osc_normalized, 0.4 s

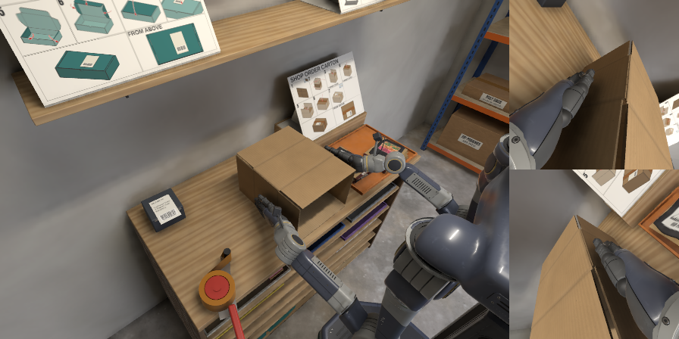R 527 -47 170, 35 93 -15, 85 -38 -37, 30, tips 56 104 75, 27 143 97, 4 154 102, -17 142 101, -40 120 89. L 534 149 126, 39 -92 -11, -81 -40 43, 30, tips 55 -104 74, 27 -144 97, 4 -154 102, -18 -145 97, -40 -123 85. Base. Camera 74 648 932, 55 -45 -70, -63 -78 0

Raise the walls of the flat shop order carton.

[-0.018, 0.046, -0.212, 0.013, -0.218, 0.025, 0.38, 0.000, 0.000, 0.000, 0.000, 0.000, 0.000, 0.000, 0.000, 0.000, -0.002, 0.009, -0.009, 0.000, 0.000, 0.000, -0.049, -0.043, 0.026, 0.073, -0.274, -0.090, 0.39, 0.000, 0.000, 0.000, 0.000, 0.000, 0.000, 0.000, 0.000, 0.000, 0.000, 0.000, 0.000, 0.000, 0.000, 0.000, 0.000, 0.000, 0.000]
